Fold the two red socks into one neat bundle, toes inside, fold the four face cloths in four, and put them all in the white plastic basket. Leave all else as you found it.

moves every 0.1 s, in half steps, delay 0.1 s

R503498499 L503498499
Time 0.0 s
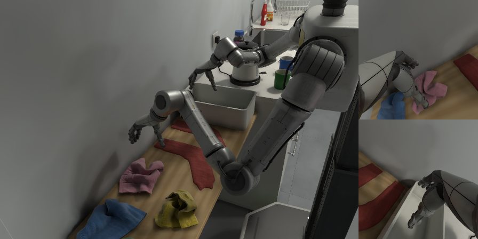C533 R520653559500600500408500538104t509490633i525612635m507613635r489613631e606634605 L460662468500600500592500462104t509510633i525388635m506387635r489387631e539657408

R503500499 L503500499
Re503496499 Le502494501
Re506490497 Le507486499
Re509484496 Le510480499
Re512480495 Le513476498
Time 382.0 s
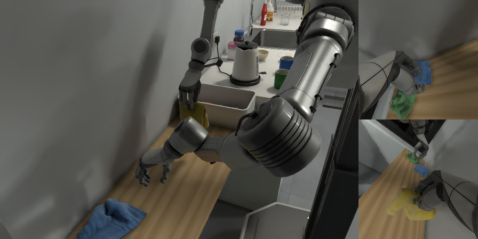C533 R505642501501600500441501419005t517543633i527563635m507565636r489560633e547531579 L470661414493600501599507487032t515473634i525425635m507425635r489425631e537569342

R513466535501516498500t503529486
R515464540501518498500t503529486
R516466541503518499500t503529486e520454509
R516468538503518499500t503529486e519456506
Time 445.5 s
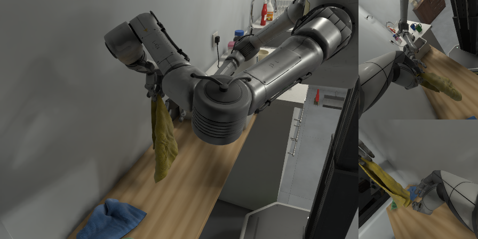C533 R486647479503538408400500497023t516532634i525571635m506571635r489573631e574613582 L474603446489599504442497419000t518452633i528442635m505443636r489449631e516565359

R494486465498488499500t500498500i500500501m500501500 Lt503472485
R495490468500490500500 Lt503472485
R496494466500492500500 Lt503472485
R497496469500494500500 Lt503472485
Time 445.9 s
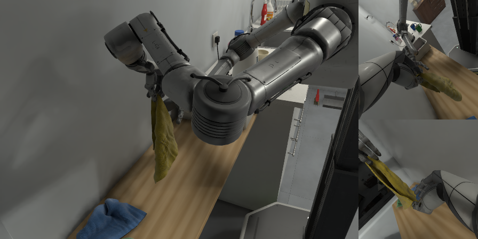C533 R485645472511537408401500488024t515531634i525572636m506571635r489573631e567610577 L474603446489599504442497419000t518452633i528442635m505443636r489449631e516565359

R499498468 Lt503472485
R502502467499496502500 Lt503472485
R506506464 Lt503472485
R509512466500498500500 Lt503472485
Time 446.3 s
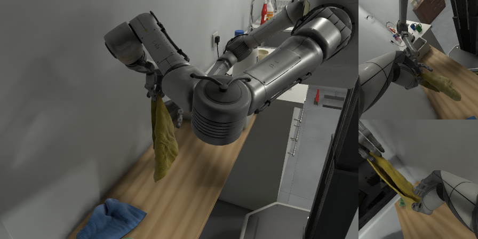C533 R484645465515537408401500484026t515530634i525572636m506572635r489573631e565611572 L474603446489599504442497419000t518452633i528442635m505443636r489449631e516565359

R511514467 Lt503472485
R512514470502498501500 Lt503472485
R512514474 Lt503472485
R510512482 Lt503472485
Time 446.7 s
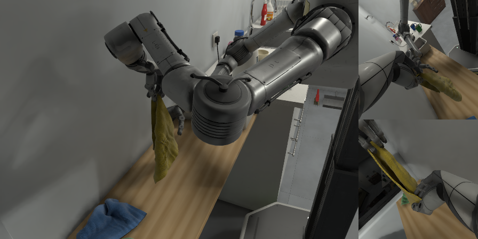C533 R486648458516537409401500483026t515530634i525572636m506572635r489573631e564614567 L474603446489599504442497419000t518452633i528442635m505443636r489449631e516565359

R507506488 Lt503472485
R505502496 Lt503472485
Lt503472485
Lt503472485
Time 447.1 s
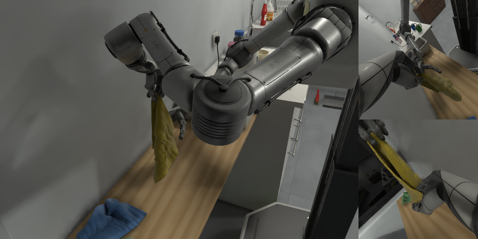C533 R486650455516537409401500483026t515530634i525572636m506572635r489573631e565615565 L474603446489599504442497419000t518452633i528442635m505443636r489449631e516565360

Lt503472485
Lt503472485
Lt503472485
Lt503472485
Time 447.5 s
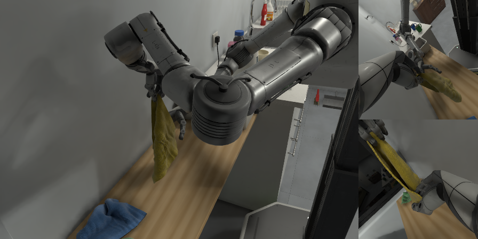C533 R486650455516537409401500483026t515530634i525572636m506572635r489573631e565615565 L474603446489599504442497419000t518452633i528442635m505443636r489449631e516565360

Lt503472485
Lt503472485
Lt503472485
Lt503472485
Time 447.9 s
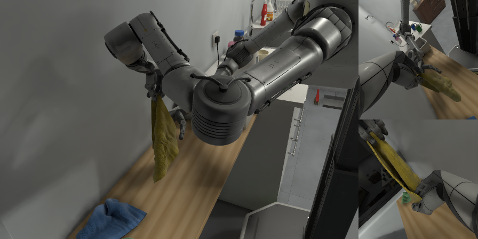C533 R486650455516537409401500483026t515530634i525572636m506572635r489573631e565615565 L474603446489599504442497419000t518452633i528442635m505443636r489449631e516565360

Lt503472485
Lt503472485
Lt503472485
Lt503472485
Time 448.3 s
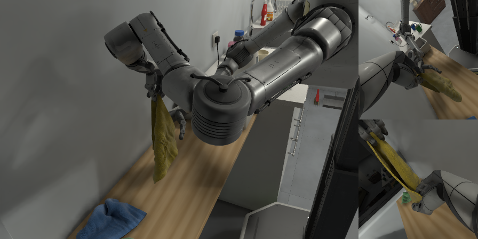C533 R486650455516537409401500483026t515530634i525572636m506572635r489573631e565615565 L474603446489599504442497419000t518452633i528442635m505443636r489449631e516565360

Lt503472485
Lt503472485
Lt503472485
Rt500502500i500497499m500498500r500498500 Lt503472485
Rt500501500i500498499m500499500r500495500 Lt503472485
Rt501509498i500494498m500498499r500493500 Lt503472485
Rt500501500i500499500m500499500r500499500 Lt503472485
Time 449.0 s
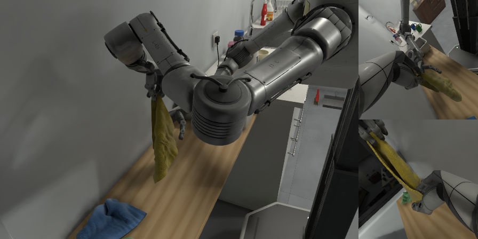C533 R486650455516537409401500483023t515531634i525569635m506570635r489570631e565615565 L474603446489599504442497419000t518452633i528442635m505443636r489449631e516565360

Rt500502500r500499500 Lt503472485
Rt500510497i499496499m500497499r500498500 Lt503472485
Rt500499501i500501501m500499501r501500500 Lt503472485
Rt500502500i500499500m500499500r500499500 Lt503472485
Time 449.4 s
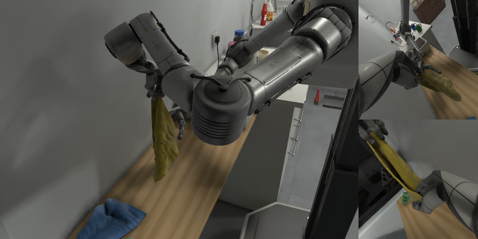C533 R486650455516537409401500483012t517539632i524566634m506568634r489567631e565615565 L474603446489599504442497419000t518452633i528442635m505443636r489449631e516565360

Rt500506498i500496499m500497499r500497500 Lt503472485
Rt500499501i501498500m500497500r500497500 Lt503472485
Rt499498500i500501500m500500501r500497500 Lt503472485
Rt500508498i500497499m500498500r500498500 Lt503472485
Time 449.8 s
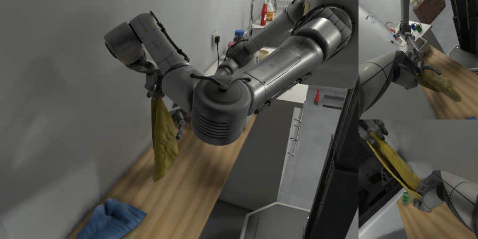C533 R486650455516537409401500483010t517539633i525564634m506566635r489564631e565615565 L474603446489599504442497419000t518452633i528442635m505443636r489449631e516565360

Rt500498501i500500501m500499500r499500500 Lt503472485
Rt499500500i500501500r500499500 Lt503472485
Rt500507498i499496499m500496499r500498500 Lt503472485
Rt502521492i498489496m500492497r500497500 Lt503472485
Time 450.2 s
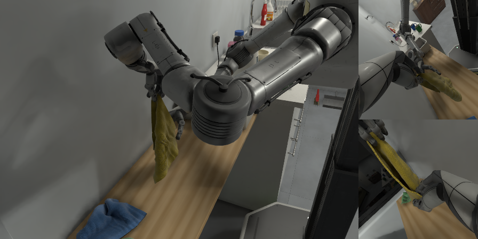C533 R486650455516537409401500483010t517539633i525565635m506565635r489563631e565615565 L474603446489599504442497419000t518452633i528442635m505443636r489449631e516565360

Rt501518493i499490497m500493498 Lt503472485
Rt499493502i501504501m500501501r500502500 Lt503472485
Rt499500500i501500500m500499500r500499500 Lt503472485
Rt500506498i500496499m500498499 Lt503472485
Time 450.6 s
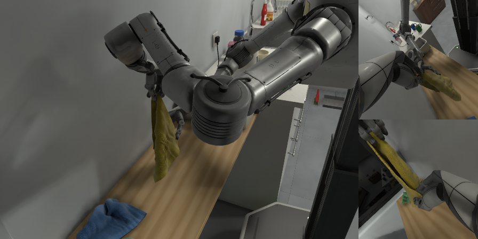C533 R486650455516537409401500483002t518544632i524563634m506562635r489562631e565615565 L474603446489599504442497419000t518452633i528442635m505443636r489449631e516565360

Rt501512496i499493498m500497499 Lt503472485
Rt502520492i498489496m500494498 Lt503472485
Rt502523490i498487495m499493497r500499500 Lt503472485
Rt502524488i498485494m499493496 Lt503472485
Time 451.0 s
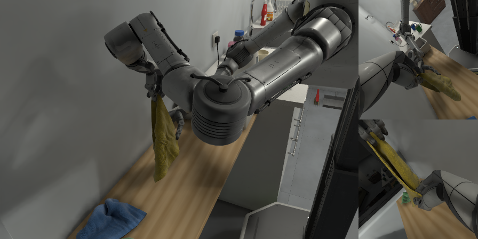C533 R486650455516537409401500483000t518547632i524562634m507560634r488560631e565615565 L474603446489599504442497419000t518452633i528442635m505443636r489449631e516565360

Rt502524488m500492497r500498500 Lt503472485
Rt502524488i497484494m500493497 Lt503472485
Rt502524488 Lt503472485
Rt502524488m500492497r500499500 Lt503472485
Rt502525487i497483493r500499500 Lt503472485
Rt503525487 Lt503472485
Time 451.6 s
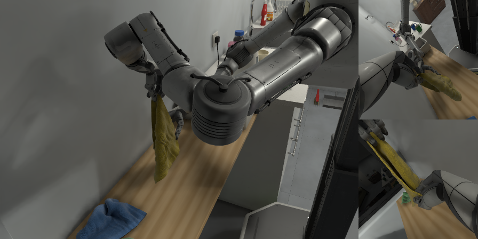C533 R486650455516537409401500483000t518548632i525561635m506559634r489558631e565615565 L474603446489599504442497419000t518452633i528442635m505443636r489449631e516565360

Rt503525487r500499500 Lt503472485
Rt503525487i498483493m499492496r500499500 Lt503472485
Rt503526487 Lt503472485
Rt503526487 Lt503472485
R501494503502500501500t503526487 L504498497500496500500t503472485
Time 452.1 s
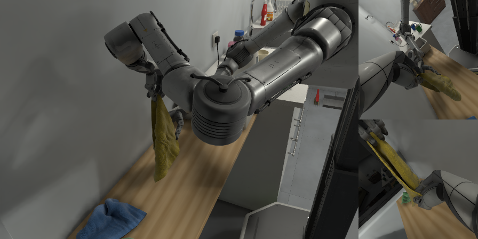C533 R486650455516537409401500483000t518548632i526561635m506558634r489556631e565615565 L474603446489599504442497419000t518452633i528442635m505443636r489449631e516565360

R499492506506502501500t503525487r500499500 L501498494499490497500t503472485
R498488508511502501500t503525487i496482493 L501498489497484496500t503472485
R497486510514502503500t503525487 L501500487497480496500t503472485
R494484511516504504500t503526487 L498502483498478495500t503472485
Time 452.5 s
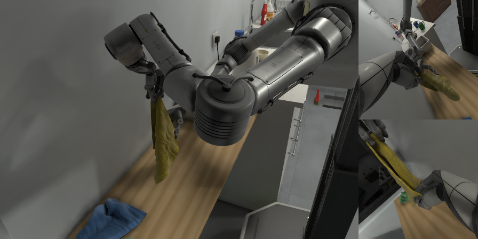C533 R485649457514544411401500484000t518548632i525561635m506558634r489555631e561610568 L474603444491600501451497413000t518452633i528442635m505443636r489449631e518564357

R495484513517504502500t503526486m500491496 L497504480498476495500t503472485
R495484513520504502500t503526486i497482492 L497506480497474496500t503472485
R494482511520504502500t503526486 L497506480497472496500t503472485
R496482511519504503500t503527486 L496506482497472496500t503472485
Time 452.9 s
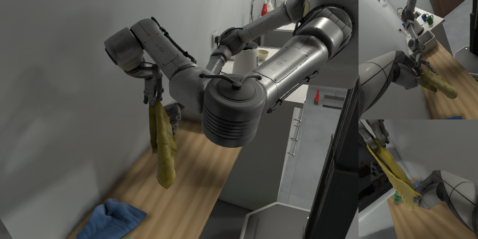C533 R483646459510555417401500488000t518548632i526560635m506558635r489555631e554597572 L472605440495600499468497405000t518452633i528442635m505443636r489449631e522562353

R497484510519504503500t503526487 L496508482497474496500t503472485
R497484510520504502500t503526487r500499500 L495508484499474497500t503472485
R497484510520504502500t503526487e467430493 L495510484500472496500t503472485
R499484511520504502500t503526486e471432491 L496510482499472497500t503472485
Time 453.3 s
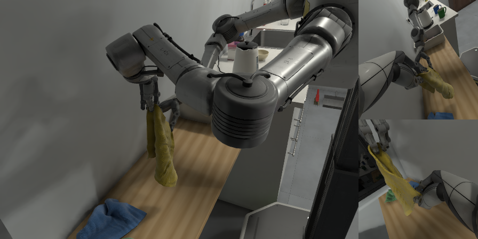C533 R482644462507566425400500491000t518549632i527560635m506558635r489555631e548583572 L471607436499600497487497401000t518452633i528442635m505443636r489449631e525560350

R500486509521504503500t503526486e474434488 L496512482499474497500t503472485
R500484509521504503500t503526486e474438481 L494512485499474497500t503472485
R501486510521504500500t503526486 L491514484499474497500t503472485
R500486509521506500500t503526486 L490516485502472496500t503472485
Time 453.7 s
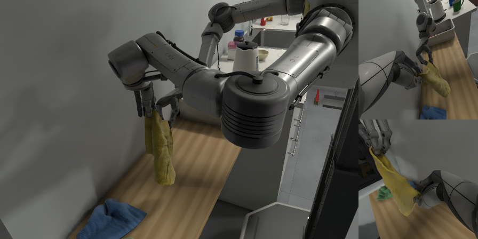C533 R481642464504576435400500494000t518549632i527560635m506558635r489554631e543570570 L469610432502600497506497400000t518452633i529442635m505443636r489449631e529558347

R500486509521506503500t503526486 L488520484504472497500t503472485
R501486507521504503500t503526486 L488522484504474497500t503472485
R503486506522504501500t503526486 L490522485504474497500t503472485
R502486505522504501500t503526486 L489522487503472499500t503472485
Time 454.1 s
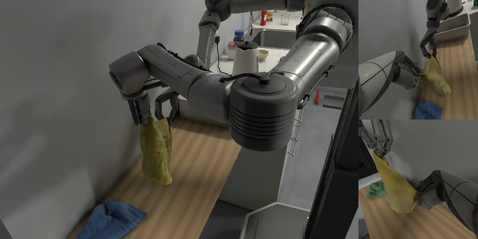C533 R480640466501585447400500498000t518549632i527560635m506558635r489554631e539556564 L466615429505600500525499403000t518452633i529442635m505443636r489449631e532558345

R502486505521506500500t503526486 L491522488503472499500t503472485
R502486505521506500500t503526486 L492524489503472499500t503472485
R502486505521504500500t503526486 L491522491503474499500t503472485e507502495
R500486504521504500500t503526486 L493522492502474501500t503472485
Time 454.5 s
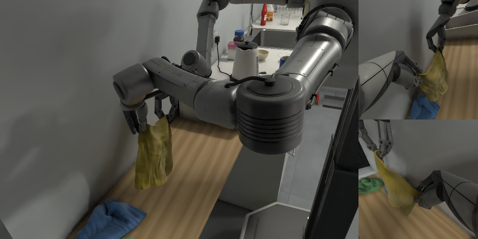C533 R480637467499592460400500502000t518549632i527560635m506558635r489554631e536543555 L463621426507600503544500410000t518452633i529442635m505443636r489449631e534558343

R499488502521506500500t503526486e495458451 L495522493500472500500t503472485
R499486502521506500500t503526486e495476459 L498524492500472500500t503472485
R502486501522506498500t503526486e496482461 L497524494500472500500t503472485
R502486501522506498500t503526486e497476455 L497524494502474501500t503472485
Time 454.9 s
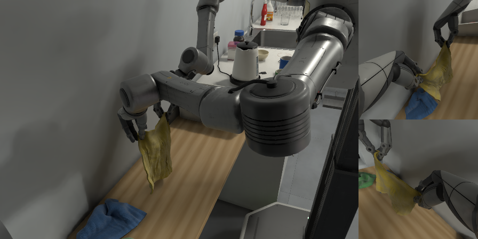C533 R479635468499597474400500506000t518549632i527560635m506558635r489554631e535536547 L461626424506600505561500421000t518452633i529443635m505443636r489449631e536559342

R501488498521506500500t503526486e499470444 L497524494502474501500t503472485
R500488500518504501500t503526486e501464444 L497522494500474500500t503472485
R500490500516504500500t503526486e503470449 L500520496500478500500t503472485
R502490501512504500500t503526486 L501516498500484500500t503472485
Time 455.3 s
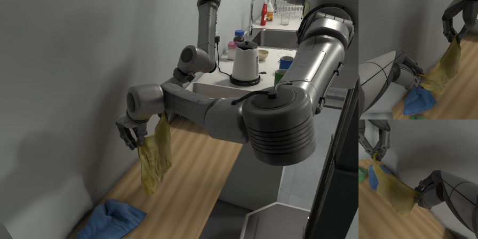C533 R478634468499599487400500510000t518549632i527560635m506558635r489554631e536529538 L460631423506600507574500433000t518452633i529443635m505443636r489449631e537563341

R504492502509504500500t503526486 L500510500500488500500t503472485
R504494502504502500500t503526486 L501504503499492502500t503472485
Rt503526486 L504500502t503472485
Rt503526486 Lt503472485
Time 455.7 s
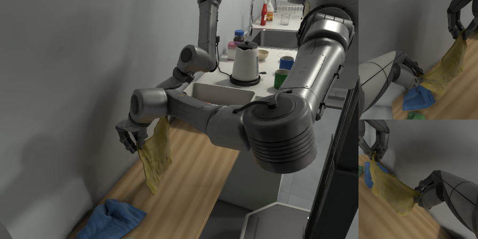C533 R478633469499600491401500511000t518549632i527560635m506558635r489554631e536527535 L459633423505600507578500438000t518452633i529443635m505443636r489449631e538566341

Rt503526486 Lt503472485
Rt503526486 Lt503472485
Rt503526486 Lt503472485
Rt503526486 Lt503472485
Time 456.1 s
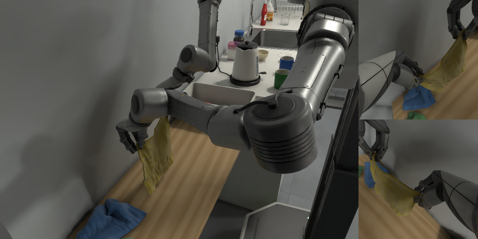C533 R478633468499600491401500511000t518549632i527560635m506558635r489554631e536527534 L460633423505600507578500438000t518452633i529443635m505443636r489449631e538566341

Rt503526486 Lt503472485
Rt503526486 Lt503472485
Rt503526486 Lt503472485
Rt503526486 Lt503472485
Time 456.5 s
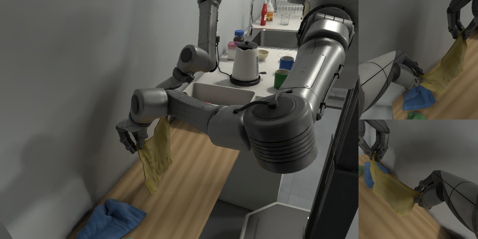C533 R478633469499600491401500511000t518549632i527560635m506558635r489554631e536527534 L460633423505600507578500438000t518452633i529443635m505443636r489449631e538566341

Rt503526486 Lt503472485
Rt503526486 Lt503472485
Rt503526486 Lt503472485
Rt503526486 Lt503472485
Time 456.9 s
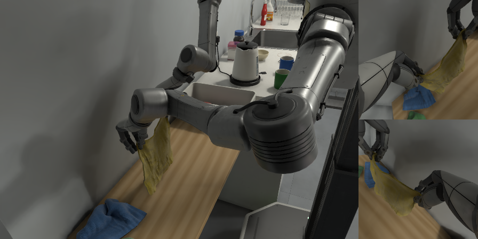C533 R478633468499600491401500511000t518549632i527560635m506558635r489554631e536527534 L460633423505600507578500438000t518452633i529443635m505443636r489449631e538566341

Rt503526486 Lt503472485
Rt503526486 Lt503472485
Rt503526486 Lt503472485
Rt503526486 Lt503472485
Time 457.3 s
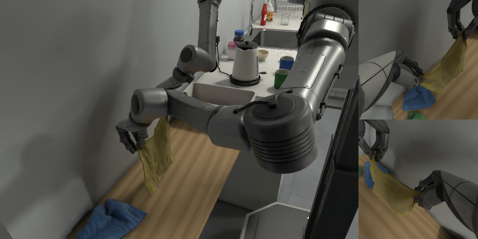C533 R478633469499600491401500511000t518549632i527560635m506558635r489554631e536527534 L460633423505600507578500438000t518452633i529443635m505443636r489449631e538566341

Rt503526486 Lt503472485
Rt503526486 Lt503472485
R504500502t503526486 L504498500t503472485
R509502500500498500500t503526486 L509502500t503472485
R514506499t503526486 L514504496t503472485
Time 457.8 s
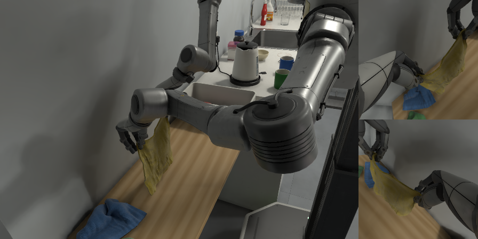C533 R479633469499600491401500511000t518549632i527560635m506558635r489554631e536528535 L460633423505600507578500438000t518452633i529443635m505443636r489449631e538566341

R520510497500496500500t503526486 L519508494500502500500t503472485
R524514497500494500500t503526486 L523512492t503472485
R527516497500494500500t503526486 L525518491499502497500t503472485
R527518497500496500500t503526486 L525518491t503472485
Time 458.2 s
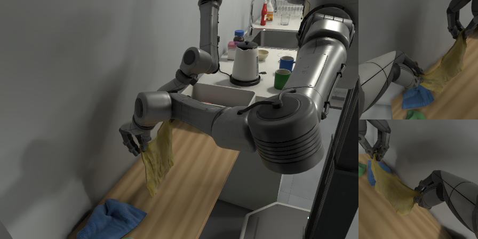C533 R482636468499600491400500508000t518549632i527560635m506558635r489554631e535530536 L463636421505600507578500437000t518452633i529443635m505443636r489449631e541565340

R528522495t503526486e497514489 L525520491t503472485
R526522494500498500500t503526486e496520491 L525520491t503472485
R524522493t503526486e494536506 L524522493t503472485
R522524494t503526486e493550512 L522524494t503472485
